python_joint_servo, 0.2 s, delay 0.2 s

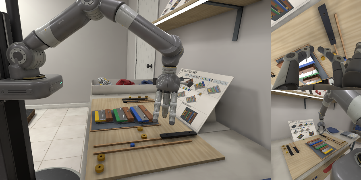R joints 6 48 -17 76 -4 69 69, 688 -191 98, -1 0 -100, -41 -91 1, 11, tips 0 -18 175, 30 125 157, 0 16 178, -30 122 159. Torso joints 734. Base. Camera 448 -776 341, 16 96 -23, 99 -16 4
arm.servo_j([0.105, 0.835, -0.302, 1.335, -0.074, 1.197, 1.211])
arm.gripper.move(0.011)
arm.move_thumb(0.000, -0.018, 0.175)
arm.move_index(0.030, 0.125, 0.157)
arm.move_middle(0.000, 0.016, 0.178)
arm.move_ring(-0.030, 0.122, 0.159)
torso.move(0.734)
base.move(0.000, 0.000, 0.000)

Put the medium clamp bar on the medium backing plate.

arm.servo_j([0.265, 0.977, -0.198, 1.051, -0.197, 1.329, 0.706])
arm.gripper.move(0.012)
arm.move_thumb(0.000, -0.019, 0.176)
arm.move_middle(0.000, 0.017, 0.178)
arm.move_ring(-0.030, 0.125, 0.157)
